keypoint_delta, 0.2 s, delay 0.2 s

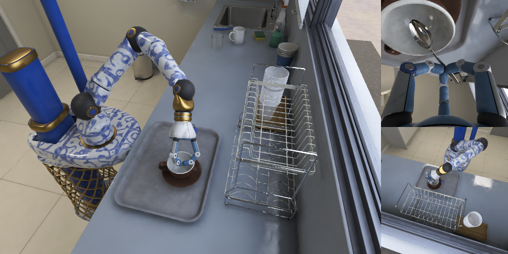R -50 644 471, -7 73 -68, 55 -54 -63, 4, tips 0 -10 132, 11 6 132, -6 2 132. Camera 1660, -2 70 71, 100 3 0

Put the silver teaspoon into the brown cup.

R501529501500497496495501502t500502499i496498498m504499498
